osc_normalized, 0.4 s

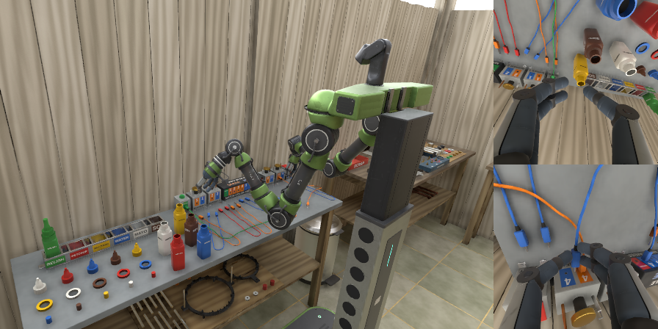R 656 -323 75, 7 28 -96, -12 96 27, 6, tips 0 -12 144, 12 10 146, -12 11 146. L 482 459 272, 43 12 -90, -20 98 3, 22, tips 0 20 145, 12 -19 147, -12 -19 147. Base. Camera -559 1152 902, 69 -62 -38, -65 -76 5

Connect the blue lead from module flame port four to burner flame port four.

[0.089, -0.034, -0.132, 0.023, -0.002, -0.009, 1.00, 0.000, 0.026, -0.020, 0.000, -0.019, -0.013, 0.000, -0.013, -0.013, 0.000, -0.001, 0.000, 0.000, 0.000, 0.000, 0.65, 0.000, 0.000, 0.000, 0.000, 0.000, 0.000, 0.000, 0.000, 0.000, 0.000, 0.000, 0.000]
